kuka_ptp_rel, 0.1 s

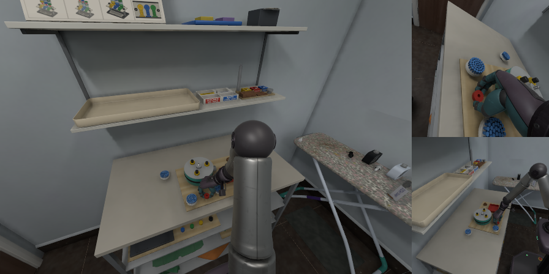R joints 23 38 0 111 61 42 -130, 477 -51 23, 0 0 -100, 56 83 0, 20, tips 15 29 124, 25 64 125, 6 63 125, -10 40 59, -21 40 53. Torso joints 697. Base. Camera 25 122 741, 77 -29 -57, -35 -94 0

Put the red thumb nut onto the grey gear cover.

PTP_REL {A1 -0.24, A2 -0.82, A3 -0.22, A4 0.11, A5 -0.51, A6 0.41, A7 0.86}
GRIP(4.9)
SET_little({little_x -0.5, little_y 1.0, little_z -2.0})
